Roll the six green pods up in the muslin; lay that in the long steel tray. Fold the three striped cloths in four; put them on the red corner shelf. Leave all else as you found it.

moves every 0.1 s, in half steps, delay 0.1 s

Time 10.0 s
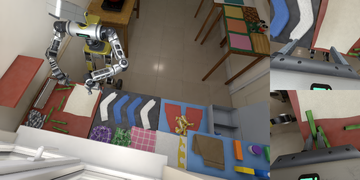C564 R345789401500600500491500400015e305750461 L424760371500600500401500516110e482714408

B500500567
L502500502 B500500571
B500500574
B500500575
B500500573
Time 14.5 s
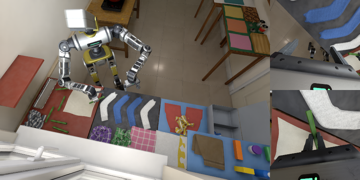C564 R418789361500600500547500412015e353750389 L500760379500600500409500459110e529714445

B506500500
B504500500
B503500500
B503500500
hold
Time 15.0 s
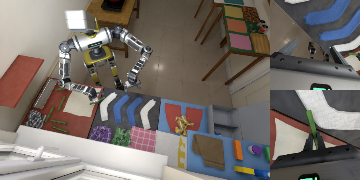C564 R419788358500600500547500412015e354750386 L501760377500600500409500459110e531714442

hold
hold
hold
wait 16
B500500499
B500500493
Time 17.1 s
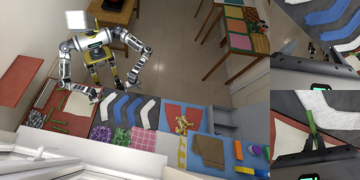C564 R419789358500600500547500412015e355750386 L501760377500600500409500459110e531714442

B500500482
B500500468
R498500500 L498500498 B500500456
B500500446
R498500500 B500500438
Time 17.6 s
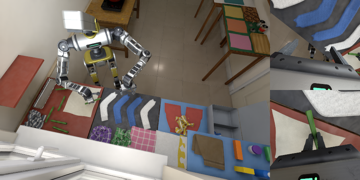C564 R406788358500600500537500407015e347750392 L490760367500600500405500470110e528714431

B500500431
R498500500 L498500500 B500500428
B500500427
B500500428
B500500432
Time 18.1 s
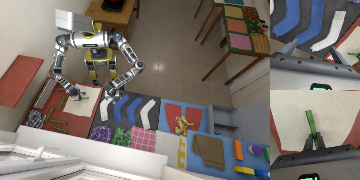C564 R376789365501600500510500401015e328750412 L459760351500600500400500497110e513714403

B500500439
B500500448
B500500458
R502500500 L502500500 B500500470
B500500483
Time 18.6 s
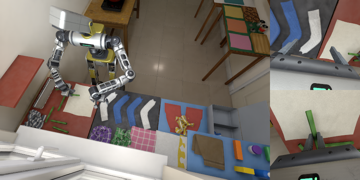C564 R355789375501600500490500401015e317750433 L434760344500600500401500517110e495714383

R502500498 L504500500
R502500498
hold
hold
R517502489e505494484
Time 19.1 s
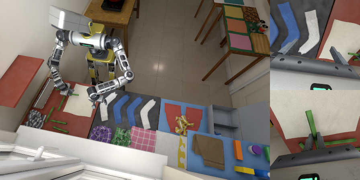C564 R354789376500600500488500401015e317750435 L432760344500600500402500519110e493714380

R536502475500502500500e515488465
R551502462500506500500e535492453
R563504453500506500500
R568504449500504500500
R569506451498506500500
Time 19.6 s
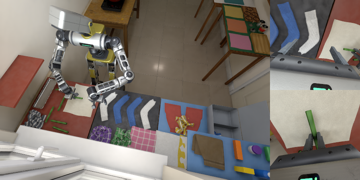C564 R367790366500600501485501401015e324749426 L432760344500600500402500519110e493714380

R559512458
R546518467498504500500
R525524482
R510526493
R502522500
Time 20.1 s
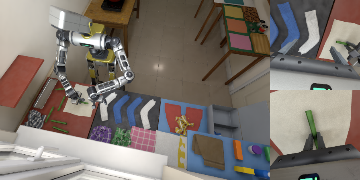C564 R379794358500600500481500402015e338747417 L432760344500600500402500519110e493714380

R500516500500500500511
R498508500
hold
hold
hold
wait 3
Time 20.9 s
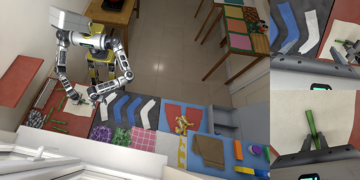C564 R379797358500600500481500402026e338748417 L432760344500600500402500519110e493714380

R500488500
R500474502500500500503
R499462514500502500500
R500460528500504500504
R500474550500508500500
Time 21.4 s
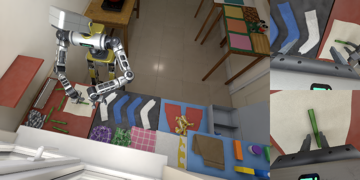C564 R378791360500600499480499402033e337748417 L432760344500600500402500519110e493714380

R499490566502510500503e468516534
R499498574502510500500e456506531
R500498576500512500503e450496528
R498500576500512500500e450492526
R497500574502510500500e453486519
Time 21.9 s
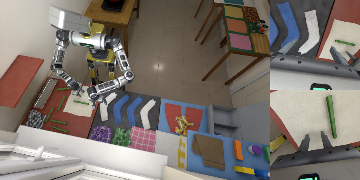C564 R378788378500600499470499404039e327750425 L432760344500600500402500519110e493714380

R500500558502508500500e463484511
R501500540502506500500e474484504
R499500520502504500500e486490501
hold
R500500500
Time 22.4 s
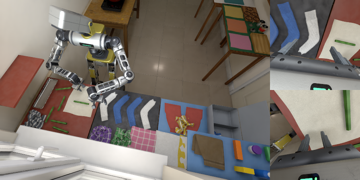C564 R378788390500600500465500406039e318746428 L432760344500600500402500519110e493714380

hold
L502498500500500500494
L516496497496494498500
L532490494492486495487
L548484492487480493500
L557480490483476491489
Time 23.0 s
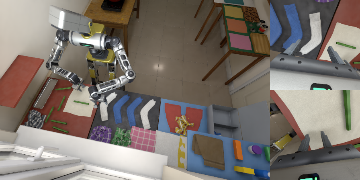C564 R378788390500600500465500406039e318746428 L437758343503600496401503512092e496713381

L563480489481474491500
L563480489483474491488
L563478489483474491500
L563478489481474491488
L565478489481474491500
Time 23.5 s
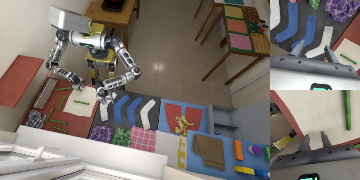C564 R378788390500600500465500406039e318746428 L454752340514597481402511486057e507709386

L566478491483474489488
L564478491483474489500
L562478491483476491495
L550482492487480493500
L534488494492486495500
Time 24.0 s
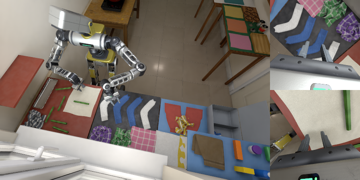C564 R378788390500600500465500406039e318746428 L472746337528591470409515460040e515706393

L516496497
L506500500498498500500
L500500500
hold
hold
